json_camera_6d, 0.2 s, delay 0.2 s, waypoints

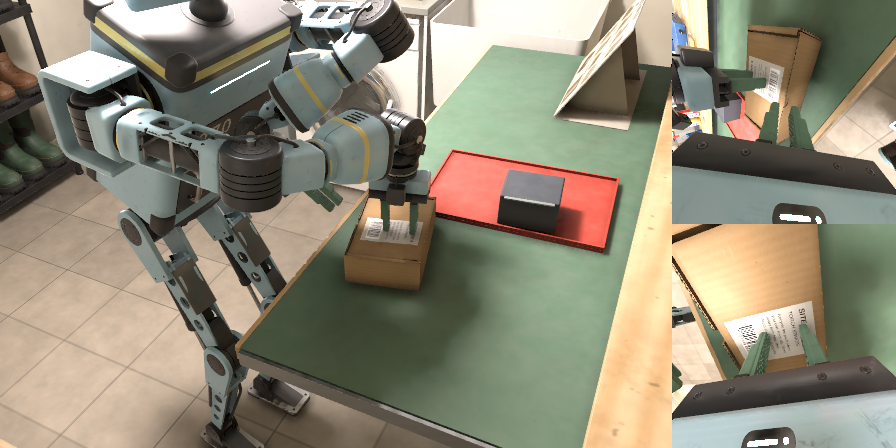R 126 3 1268, 5 81 58, 96 12 -25, 42. L -7 -44 1281, 72 65 23, -63 49 61, 15. Base. Camera 1662, -5 -81 -59
{"right": {"position": [0.126, 0.003, 1.268], "rotation": [0.270, -0.572, 0.774, 0.961, 0.117, -0.249], "gripper": 0.042}, "left": {"position": [-0.007, -0.044, 1.281], "rotation": [-0.283, 0.583, -0.762, -0.629, 0.487, 0.606], "gripper": 0.015}, "base": [0.000, 0.000, 0.000]}

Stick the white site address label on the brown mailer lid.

{"right": {"position": [0.119, 0.007, 1.272], "rotation": [0.270, -0.571, 0.775, 0.960, 0.101, -0.261], "gripper": 0.071}, "left": {"position": [-0.010, -0.047, 1.279], "rotation": [-0.282, 0.584, -0.761, -0.640, 0.477, 0.603], "gripper": 0.015}, "base": [0.000, 0.000, 0.001]}
